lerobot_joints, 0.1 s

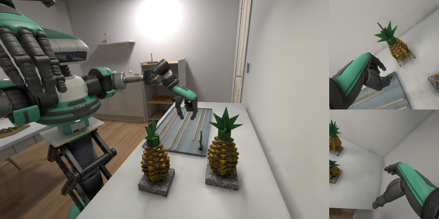R joints 120 48 -69 83 -101 99 -147, 548 -248 429, 0 0 -100, 100 0 0, 96, tips 15 -12 123, 21 106 124, 4 106 125, -13 107 122, -28 104 102. L joints 98 37 -78 87 57 -88 63, 627 170 214, 0 0 -100, -95 -30 0, 14, tips 15 -26 124, 15 -68 125, 7 -44 74, -10 -40 66, -21 -39 60. Torso joints 252. Base. Camera 887 -351 468, -54 76 -35, 83 56 -7
{"right_j1.pos": 119.5, "right_j2.pos": 47.5, "right_j3.pos": -69.3, "right_j4.pos": 83.4, "right_j5.pos": -100.8, "right_j6.pos": 98.7, "right_j7.pos": -146.7, "right_grip.pos": 100, "right_thumb_x.pos": 15.0, "right_thumb_y.pos": -12.0, "right_thumb_z.pos": 123.1, "right_index_x.pos": 21.1, "right_index_y.pos": 105.6, "right_index_z.pos": 124.2, "right_middle_x.pos": 4.0, "right_middle_y.pos": 106.3, "right_middle_z.pos": 125.3, "right_ring_x.pos": -12.5, "right_ring_y.pos": 106.7, "right_ring_z.pos": 121.6, "right_little_x.pos": -28.1, "right_little_y.pos": 104.4, "right_little_z.pos": 102.2, "left_j1.pos": 98.2, "left_j2.pos": 37.3, "left_j3.pos": -77.5, "left_j4.pos": 86.6, "left_j5.pos": 56.7, "left_j6.pos": -87.7, "left_j7.pos": 63.4, "left_grip.pos": 15, "left_thumb_x.pos": 15.0, "left_thumb_y.pos": -26.3, "left_thumb_z.pos": 124.3, "left_index_x.pos": 15.1, "left_index_y.pos": -67.6, "left_index_z.pos": 125.2, "left_middle_x.pos": 6.6, "left_middle_y.pos": -43.5, "left_middle_z.pos": 74.4, "left_ring_x.pos": -9.6, "left_ring_y.pos": -39.8, "left_ring_z.pos": 66.2, "left_little_x.pos": -21.1, "left_little_y.pos": -38.8, "left_little_z.pos": 59.8, "t1.pos": 251.6, "forward.pos": 0.0, "left.pos": 0.0, "turn_left.pos": 0.0}

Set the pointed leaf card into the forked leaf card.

{"right_j1.pos": 119.5, "right_j2.pos": 47.5, "right_j3.pos": -69.3, "right_j4.pos": 83.4, "right_j5.pos": -100.8, "right_j6.pos": 98.7, "right_j7.pos": -146.7, "right_grip.pos": 100, "right_thumb_x.pos": 14.9, "right_thumb_y.pos": -12.0, "right_thumb_z.pos": 123.1, "right_index_x.pos": 21.1, "right_index_y.pos": 105.6, "right_index_z.pos": 124.3, "right_middle_x.pos": 3.9, "right_middle_y.pos": 106.3, "right_middle_z.pos": 125.3, "right_ring_x.pos": -12.6, "right_ring_y.pos": 106.7, "right_ring_z.pos": 121.6, "right_little_x.pos": -28.2, "right_little_y.pos": 104.3, "right_little_z.pos": 102.2, "left_j1.pos": 94.1, "left_j2.pos": 43.0, "left_j3.pos": -77.4, "left_j4.pos": 86.4, "left_j5.pos": 55.7, "left_j6.pos": -81.5, "left_j7.pos": 58.7, "left_grip.pos": 15, "left_thumb_x.pos": 14.9, "left_thumb_y.pos": -26.5, "left_thumb_z.pos": 124.3, "left_index_x.pos": 14.8, "left_index_y.pos": -68.1, "left_index_z.pos": 125.1, "left_middle_x.pos": 6.5, "left_middle_y.pos": -43.6, "left_middle_z.pos": 74.6, "left_ring_x.pos": -9.6, "left_ring_y.pos": -39.8, "left_ring_z.pos": 66.2, "left_little_x.pos": -20.9, "left_little_y.pos": -38.8, "left_little_z.pos": 60.0, "t1.pos": 251.6, "forward.pos": 0.0, "left.pos": 0.1, "turn_left.pos": 0.0}
